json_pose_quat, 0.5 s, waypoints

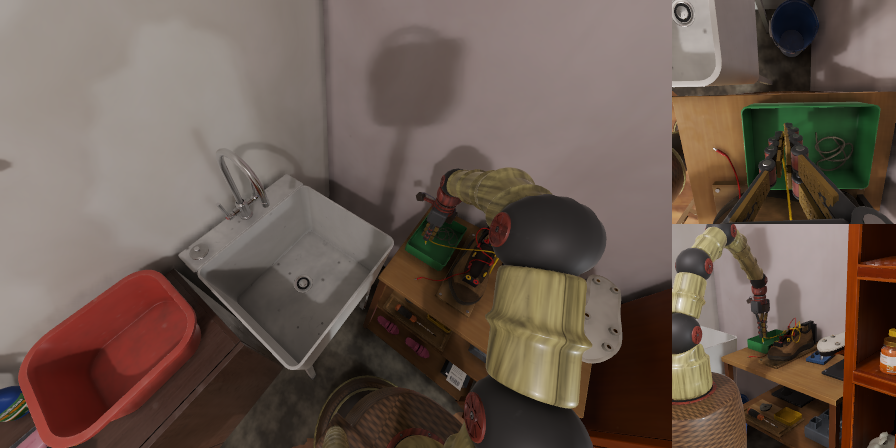R 643 281 70, 0 -1 -100, 100 2 0, 1. Base. Head 39 54. Camera 36 242 841, 46 36 -81, 62 -78 0
{"arm": {"position": [0.643, 0.281, 0.070], "rotation": [0.003, 0.700, 0.714, -0.003], "gripper": 0.001}, "base": [0.000, 0.000, 0.000], "head": [0.674, 0.941]}

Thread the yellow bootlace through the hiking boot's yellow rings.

{"arm": {"position": [0.643, 0.262, 0.038], "rotation": [0.003, 0.699, 0.715, 0.001], "gripper": 0.000}, "head": [0.673, 0.941]}
